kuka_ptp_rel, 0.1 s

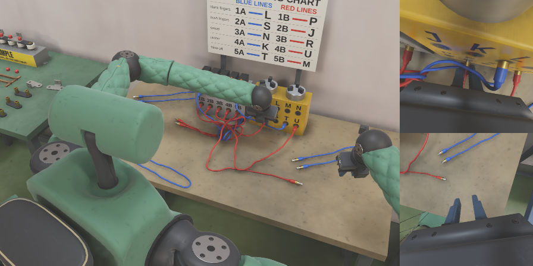R joints 74 72 -67 125 85 -75 12, 678 -328 179, 32 27 -91, 64 -76 0, 27. L joints 91 32 -101 98 59 -77 88, 885 85 54, 47 13 -87, 26 -97 0, 12. Torso joints 632. Base. Camera -256 -527 1076, 58 49 -65, 62 -78 -3

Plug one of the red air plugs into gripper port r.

L: PTP_REL {A1 -0.03, A2 0.10, A3 0.04, A4 0.54, A5 -0.13, A6 -0.26, A7 0.38}
L: GRIP(0.3)
